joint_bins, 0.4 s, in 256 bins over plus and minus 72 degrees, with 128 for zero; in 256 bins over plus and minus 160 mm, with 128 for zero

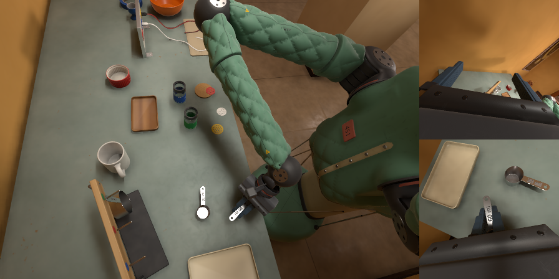R joints 101 14 -104 134 51 -71 -90, 499 186 44, 45 40 -80, 66 -75 0, 13. L joints 149 -3 122 113 113 98 -102, 700 554 437, 87 -50 -7, -43 -81 40, 110. Torso joints 504. Camera 668 283 741, -10 -45 -89, -99 1 11

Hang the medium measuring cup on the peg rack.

130 129 130 126 105 116 144 1 128 128 128 128 128 128 128 255 128
